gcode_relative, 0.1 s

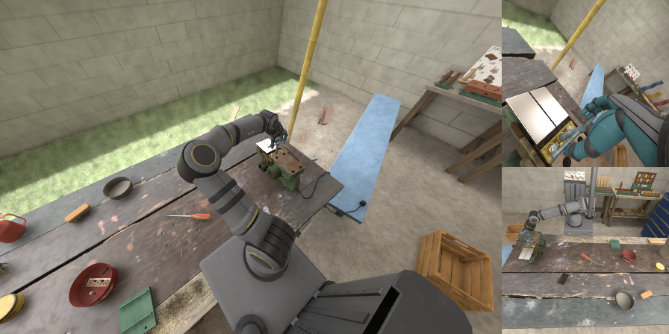R 379 -351 1005, 0 1 -100, 8 -100 -1, 53, tips 13 7 105, 20 71 105, 5 73 106. Base. Head -38 52. Camera -1 111 1560, 49 -39 -78, -62 -78 0

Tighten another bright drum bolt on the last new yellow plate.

G91 G1 X0.0 Y0.0 Z0.0 A0.0 B0.0 C0.0 S49.6
M100 (middle) -0.8 -1.0 -0.2
